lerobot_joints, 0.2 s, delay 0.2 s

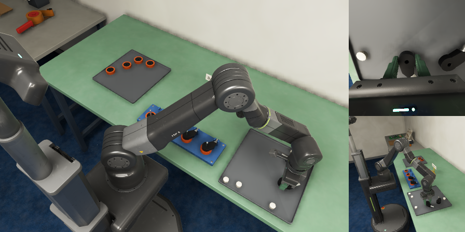R joints 53 58 66 0 57 29, 379 -527 28, 0 0 -100, 99 14 0, 37. Torso joints 498. Base. Camera -233 -420 982, 52 35 -78, 57 -82 1
{"j1.pos": 52.7, "j2.pos": 57.6, "j3.pos": 65.5, "j4.pos": -0.2, "j5.pos": 57.0, "j6.pos": 29.4, "grip.pos": 33, "t1.pos": 498.1, "forward.pos": 0.0, "left.pos": 0.0, "turn_left.pos": 0.0}

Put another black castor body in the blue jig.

{"j1.pos": 50.3, "j2.pos": 48.7, "j3.pos": 72.6, "j4.pos": 0.2, "j5.pos": 58.8, "j6.pos": 26.1, "grip.pos": 22, "t1.pos": 498.1, "forward.pos": 0.0, "left.pos": 0.2, "turn_left.pos": 0.0}
